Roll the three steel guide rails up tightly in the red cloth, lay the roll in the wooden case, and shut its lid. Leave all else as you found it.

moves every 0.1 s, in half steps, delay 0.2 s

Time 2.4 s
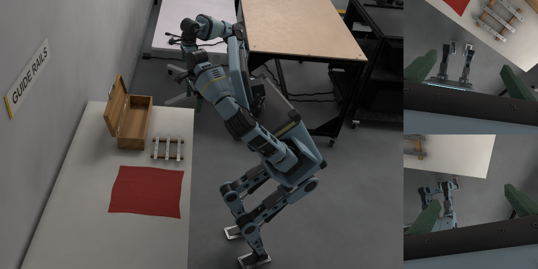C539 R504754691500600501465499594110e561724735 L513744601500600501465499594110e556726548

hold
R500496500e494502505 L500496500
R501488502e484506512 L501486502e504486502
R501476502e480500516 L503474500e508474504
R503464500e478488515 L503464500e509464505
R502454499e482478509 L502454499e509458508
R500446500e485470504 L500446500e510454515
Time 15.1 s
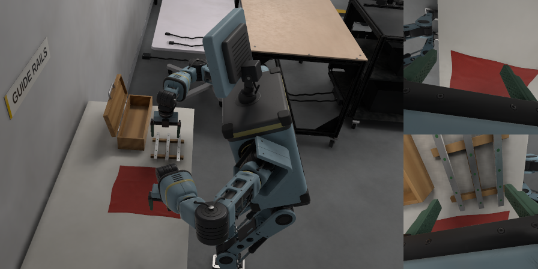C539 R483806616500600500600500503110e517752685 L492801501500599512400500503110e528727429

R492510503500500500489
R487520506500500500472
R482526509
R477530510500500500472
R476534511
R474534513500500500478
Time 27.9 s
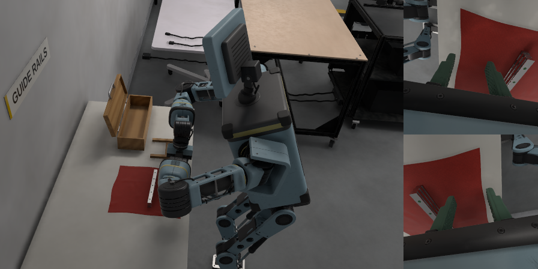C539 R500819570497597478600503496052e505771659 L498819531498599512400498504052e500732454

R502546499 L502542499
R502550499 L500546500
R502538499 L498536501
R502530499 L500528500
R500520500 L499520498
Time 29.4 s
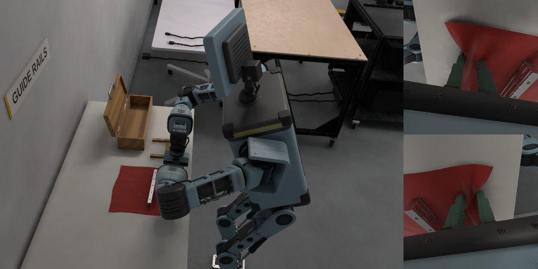C539 R496830570496597478600503496016e507775659 L494830532497599512400496504017e498738457

R494512502500500497494 L493512498500500500494
R497512502
L502512499500500497495
R497512502500502500500
hold
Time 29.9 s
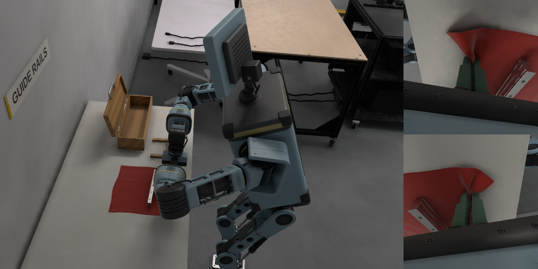C539 R495830570497597478600502497006e507775659 L492829532497599513400496504003e498738457

hold
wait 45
R491500502500500497500 L493498498
R480484501502500496500 L482484497499500496500
R469466499501500494490 L468464498499500493500
R462454500499500493500 L460452498499500493500
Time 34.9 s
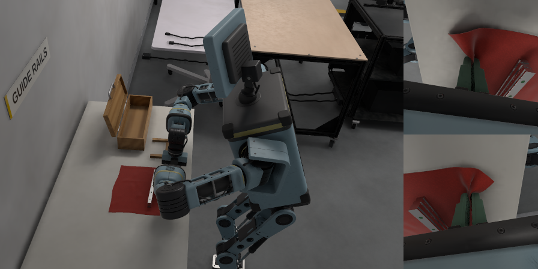C539 R495830570497597477600502496006e507775659 L492829532498599513400497504003e498738457

R453454502500500490500 L452454500500500490500
R446460502500500487500 L444462501499500486500
R438478503501500482500 L436478500499500483500
R436496503499500480500 L434494501498500481500
R443512502499500480500 L444512501498500478500e477518541
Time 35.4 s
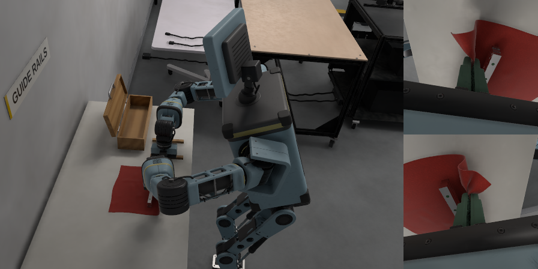C539 R483819570505597477600494496003e503768657 L480818531507599512400506504003e498732458

R456522502499500480500 L456524502498500481500
R471526502499500486500 L470526501499500486500
R481524502500500490500 L482522499500500490500
R486516501 L486514498
R486508501501502502514 L484510500500500503514
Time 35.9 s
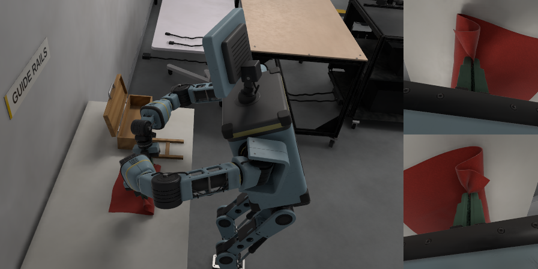C539 R470822571523595476597476497003e500768648 L467821532524596511403524504003e493737467

R476508501502500509500 L476508501499500508500
R463510501501500514528 L464510500500500513526
R452508500499500518500 L452508500501500517500
R441502503502500522500 L441502503502500522500
R433488502501500520500 L434488504501500520500
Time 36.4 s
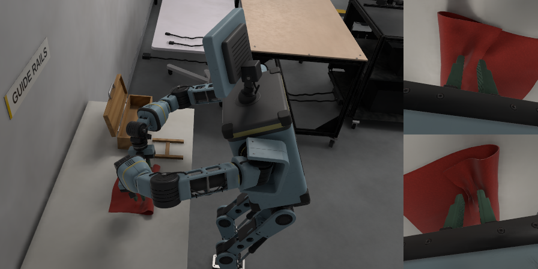C539 R464825571519595477598479496030e499768646 L461824532521597511402520504030e492740469

R427476502501500517513 L426476503501500517513
R422474501500500513500 L420474502500500513500
R420480502501500507504 L418480504499500508504
R433492502 L434492504
R453498502500500503500 L453498502
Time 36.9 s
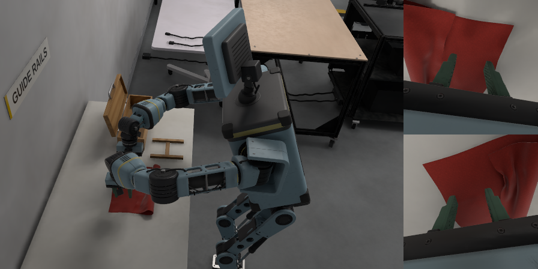C539 R445821572504597478600495496048e496763640 L442820533505599512400505504048e490739474

R477502500 L474500500
R493500501
L501502502
hold
hold
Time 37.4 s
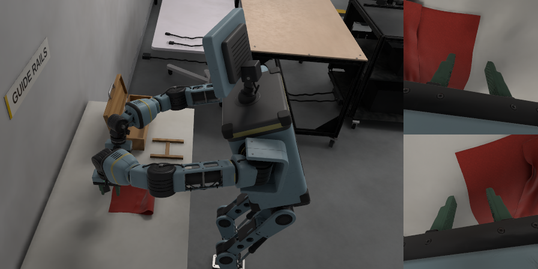C539 R434820572502597477600497496052e494760632 L431819533504599512400503504052e488742482

hold
R510522503 L511522501e502500496
R518540503 L522542503
R517546505 L522548503
R508538504 L514538502
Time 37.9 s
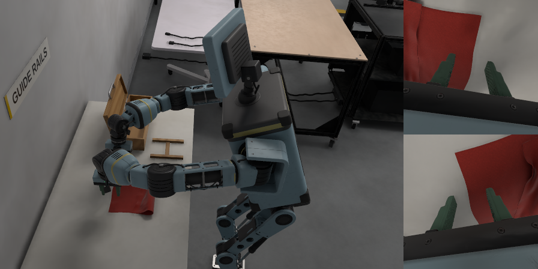C539 R435821572502597478600497496052e494761633 L432820534503599512400503504052e488742482

R506532501 L508532501
R504522499 L503522500
R506512501 L504512499
R510512500502500499490 L510512500500500500490
R514512499500500497500 L514510499
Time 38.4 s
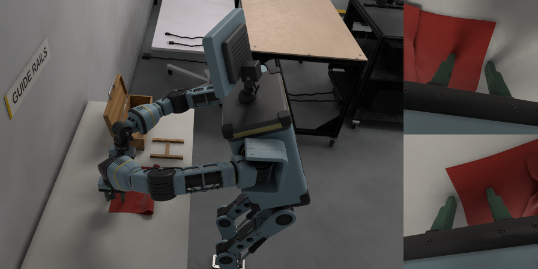C539 R438830573501597477600498496052e496766634 L436829534503599512400503504052e489746481

R517510499500500497484 L517510499500502497483
R517510499 L514510499
R513510500500500497490 L512510498500500500490
R513510500 L513510497
R511510501500500500490 L512512498500500500490
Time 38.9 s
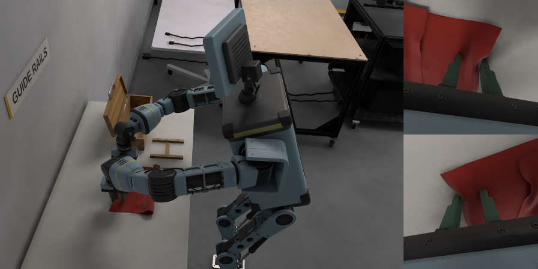C539 R441830573501597478600498496032e496767636 L438829534503599512400502505032e489745479

R511510501 L512512498
R507510502502500499494 L509512498500500497494
R506510501502500499494 L506512498500500497494
hold
hold
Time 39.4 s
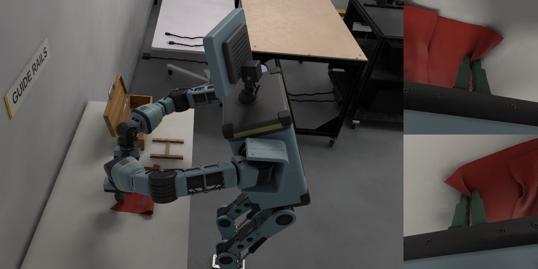C539 R443830573502597477600497496004e497767638 L441829534503599512400502505005e489744477

hold
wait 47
R507502502 L506502498500500500500
R514490502500500500500 L512490496500500503500
R526470497500500503500 L522470495
R540452496501500504500 L535452495500500503500
